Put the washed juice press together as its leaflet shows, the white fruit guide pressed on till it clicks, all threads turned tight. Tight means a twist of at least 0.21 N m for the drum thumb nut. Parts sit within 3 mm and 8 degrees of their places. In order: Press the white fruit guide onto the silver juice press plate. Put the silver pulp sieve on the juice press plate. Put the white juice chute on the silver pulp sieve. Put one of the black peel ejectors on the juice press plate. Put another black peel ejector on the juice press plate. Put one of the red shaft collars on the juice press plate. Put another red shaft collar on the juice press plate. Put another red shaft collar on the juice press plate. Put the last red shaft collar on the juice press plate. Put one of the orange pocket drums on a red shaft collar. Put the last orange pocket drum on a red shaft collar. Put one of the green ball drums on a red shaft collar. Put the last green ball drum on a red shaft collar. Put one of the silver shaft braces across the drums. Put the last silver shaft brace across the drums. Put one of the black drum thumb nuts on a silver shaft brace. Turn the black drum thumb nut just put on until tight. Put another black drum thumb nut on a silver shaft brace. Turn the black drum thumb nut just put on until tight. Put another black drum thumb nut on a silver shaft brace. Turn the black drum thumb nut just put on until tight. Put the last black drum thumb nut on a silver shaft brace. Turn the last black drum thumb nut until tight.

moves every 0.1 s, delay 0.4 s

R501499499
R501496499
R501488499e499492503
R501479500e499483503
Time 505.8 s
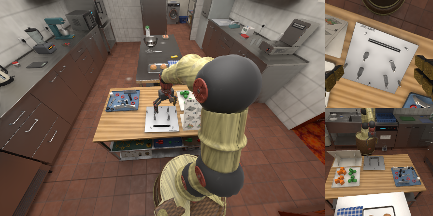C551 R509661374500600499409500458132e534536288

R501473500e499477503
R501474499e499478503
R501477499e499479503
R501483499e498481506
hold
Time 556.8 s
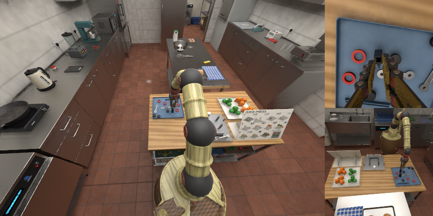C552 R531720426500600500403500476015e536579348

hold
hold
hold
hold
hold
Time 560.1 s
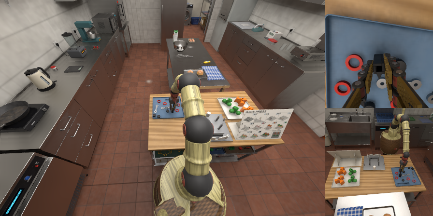C552 R531732426500600499403499476021e536587352

R502465496500502500500
R507468495500507500500
R512474491500512500500
R517482489499516500500
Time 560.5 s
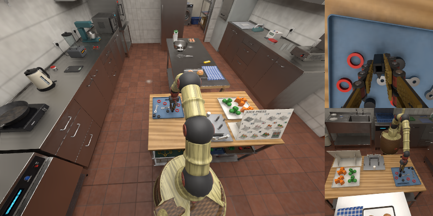C552 R531728426500600500403500476020e536584350

R519488488499518500500
R521493487499519500500
R521495487500520500500
R521495487500520499500
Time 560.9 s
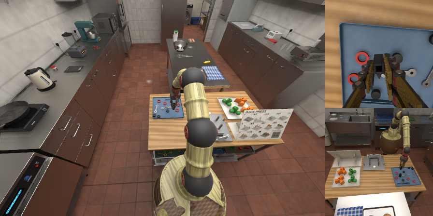C552 R533716425499600500401499485020e538576345

R521495486500520499500
R521495486500520499500
R522495486500520500500
R521495487500520500500
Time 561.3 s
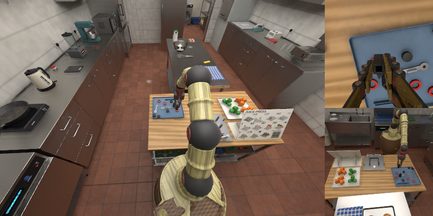C552 R541713420499600500401499511020e542572342

R521495487500520500500
R521495486500520500500
R522496485499520500500
R521495486499520500500
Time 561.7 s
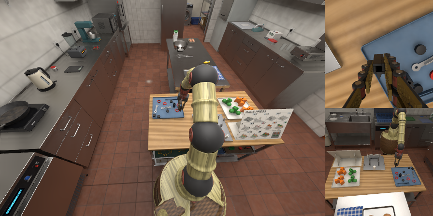C551 R550711415500600500408500538020e546569339

R521495487500521499500
R521495487500521499500
R522495486500520500500
R522495486500520500500
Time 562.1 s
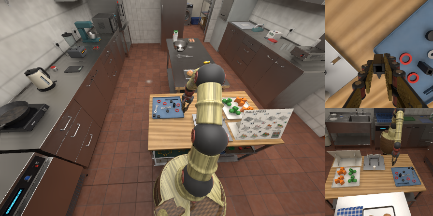C551 R559710410499600500422500562020e550566336

R522496486500520500500
R521495486500520499500
R521495487500520499500
R520496487500520500500
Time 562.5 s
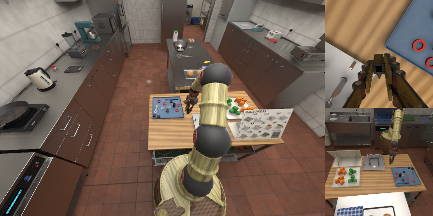C551 R567709406500600500443500582020e554564333

R520499487500519500500
R519502488500517500500
R516505489500515500500
R511509492500511500500
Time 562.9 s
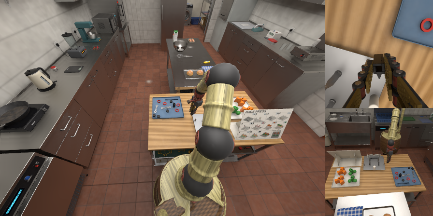C551 R576708401500600500468500595020e558562330

R507512495500507499500
R503508497
Re503502508
R499498498500500500500
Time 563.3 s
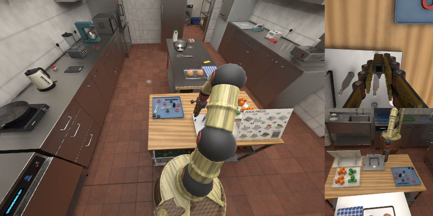C551 R583709397499600500492500600020e562562328

hold
hold
R501503499
R501508498
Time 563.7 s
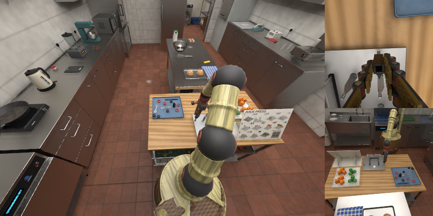C551 R585713395500600500498500600020e563564329

R501510498
R500507499
R500505499
R499504498
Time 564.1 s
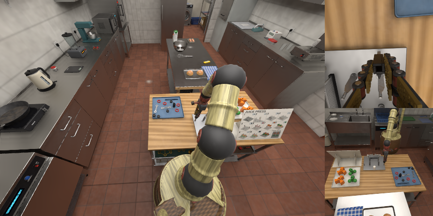C551 R585713395500600499499501600020e564564330

R499502498
hold
R499499498500500500500
hold
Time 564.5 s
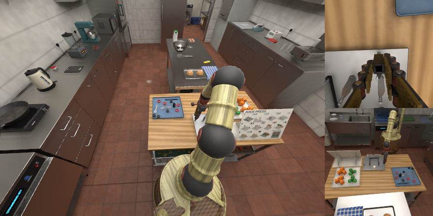C551 R586717395500600499498501600020e565567332

hold
R499506499
R499514499
R499519499
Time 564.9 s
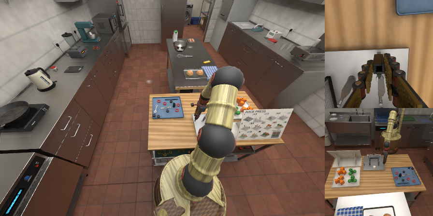C551 R586718395500600500499500600020e564567332

R499517499
R498512498
R498508498
R498504498
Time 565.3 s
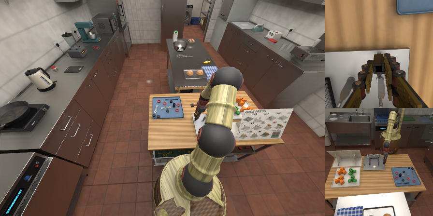C551 R586721395501600500499500600020e565569334

hold
hold
hold
R498498498500500501515
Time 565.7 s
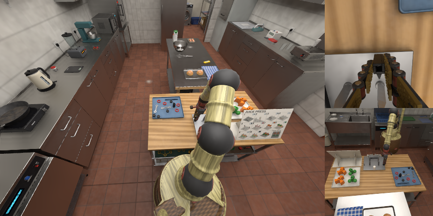C551 R586727395501600499499501600020e566572336

hold
hold
R498498498500500500500
hold
hold
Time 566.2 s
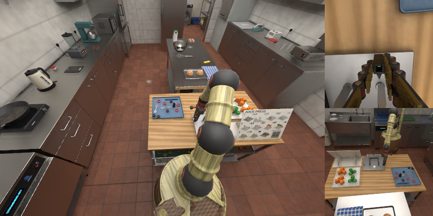C551 R586728395500600500499500600020e566573337

hold
R501499499
R500492499
R500479499
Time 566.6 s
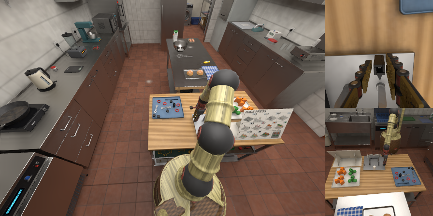C551 R585728395500600499499501600033e566573337

R497466501500498500500
R493463504500493500500
R489469509500488500500
R487480513500484500500
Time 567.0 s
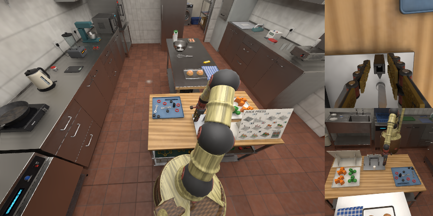C552 R586726395500600499499501600035e566573336

R485491514500481500500
R484497515500480500500
R484498515500480500500
R484497515500480500500
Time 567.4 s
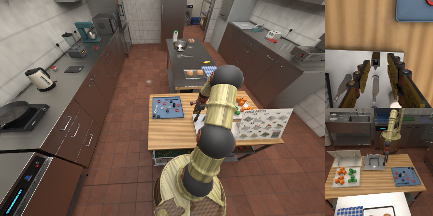C551 R583714398500600500487500599035e563565332

R483498514500480500500
R483499514500480500500
R484498515501480500500
R484498515500481500500
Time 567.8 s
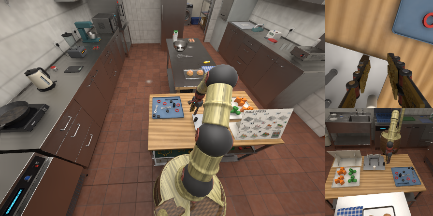C551 R577713404500600500461500592035e560566334

R484498514500481501500
R483498515500480501500
R484498515501480500500
R483499514501480500500
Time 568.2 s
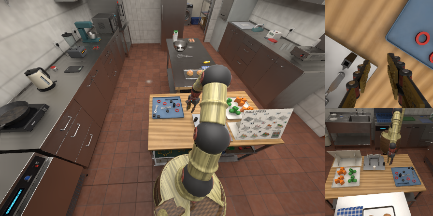C551 R571713410501600500437501577035e556568337

R483498514501480500500
R484498514500480500500
R484498515500480500500
R484498516501481500500
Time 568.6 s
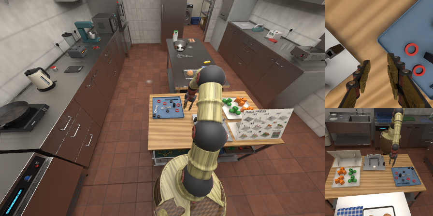C552 R564713417500600499418501557035e553571340

R483499515501481500500
R483498514500480500500
R484498514500480500500
R484498515500480500500
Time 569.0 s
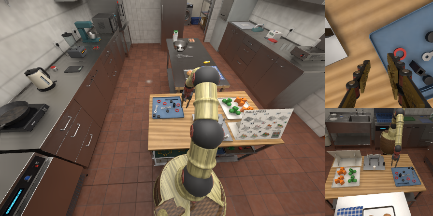C552 R558713423500600499405500532035e550574344

R484498515501480500500
R484499514501480500500
R483498514501481500500
R483498514500481500500
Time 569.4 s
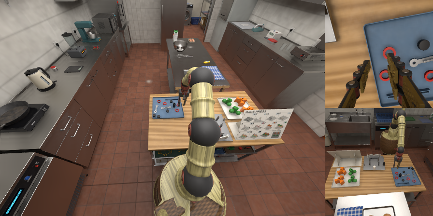C552 R552713430500600499400500505035e547577347

R484498515500480500500
R484501514500480500500
R485503514501482500500
R486506512501484500500
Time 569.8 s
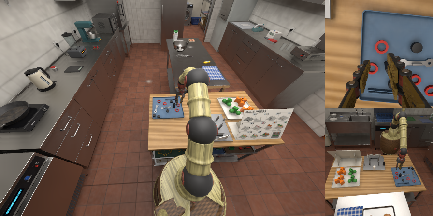C552 R545713436500600500403500478035e544580350

R490510509501487501500
R493514505500492501500
R496512502500496500500
hold
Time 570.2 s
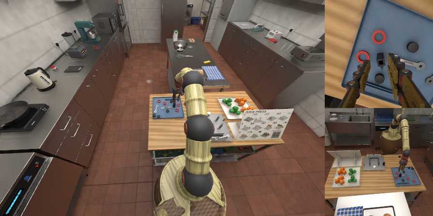C552 R539714442500600500412500453035e541585354

hold
R500497498
hold
hold
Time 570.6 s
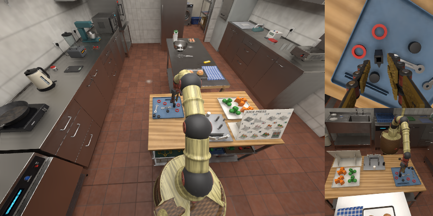C552 R537720444500600499418500443035e539591357

hold
R500506499
R500514499
R500521498500501500500
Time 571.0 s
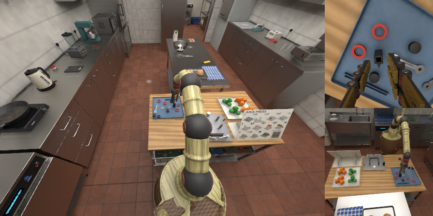C552 R537720445500600500417500444035e539591357

R499520499
R499519498
R499515498
R500507499
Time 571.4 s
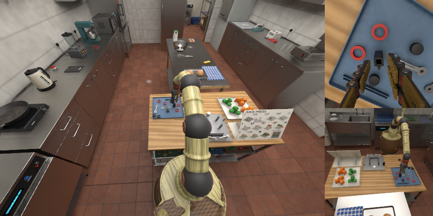C552 R537724445500600499417500444035e539593358

R500501499
R500498499
hold
hold
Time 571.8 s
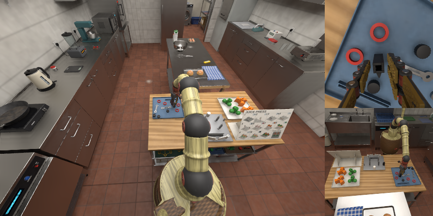C552 R537732444500600499417500444035e539598360

R499498499500500500465
hold
hold
hold
hold
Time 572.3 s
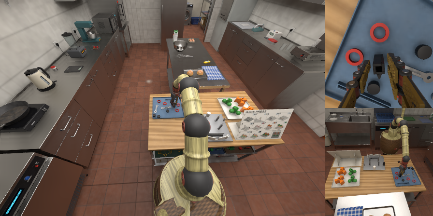C552 R537732445500600500417500444035e539598360

hold
hold
hold
hold
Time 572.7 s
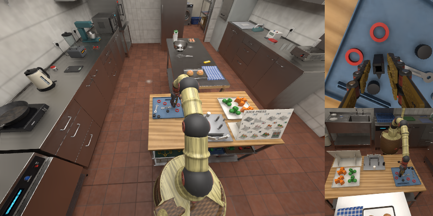C552 R537732445500600499417500444033e539599360

hold
R500491498
R500480498
R500469499
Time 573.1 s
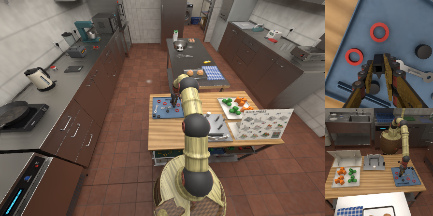C552 R537732445500600499417500444021e539599360

R500465498
R500464498
R499464499
R499465499
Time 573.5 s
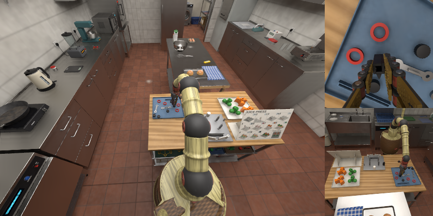C552 R537729444500600500417500444020e539596359

R499465498
R502465497
R505464496500499500500
R514468493500496500500
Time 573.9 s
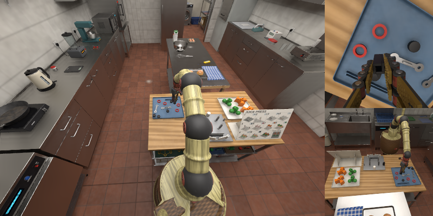C552 R537716445500600500417500444020e539588356

R526475488500493500500
R539483483499491500500
R546489480500490500500
R550493478500489500500
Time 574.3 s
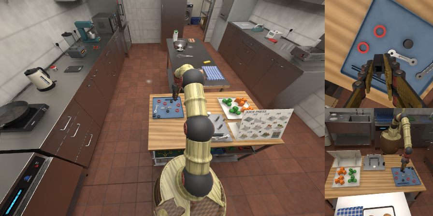C552 R538702444500600500417500444020e540581351

R552497477500488499500
R554498477499487499500
R554498477499487499500
R554498477500488499500
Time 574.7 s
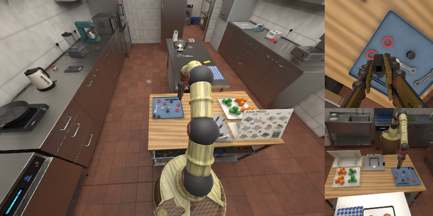C552 R551695439499600500424499435020e547574346

R554498476500488499500
R554497476500488499500
R554497476500487500500
R554498477500487499500
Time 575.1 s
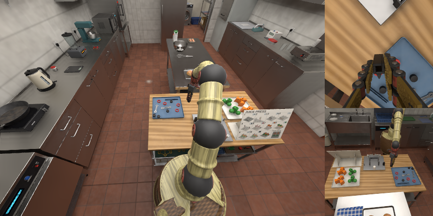C552 R572695431499600500437499422020e556570342

R554498477500487499500
R553498477499488499500
R553497476499488499500
R554497476500488499500
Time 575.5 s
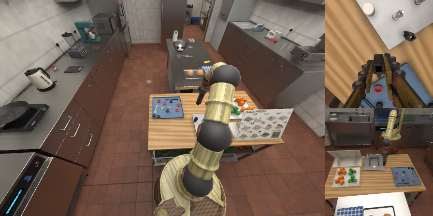C552 R594694422499600500451499413020e566568337

R554497477500487499500
R554498477500487499500
R553499477500488499500
R551500477500488500500
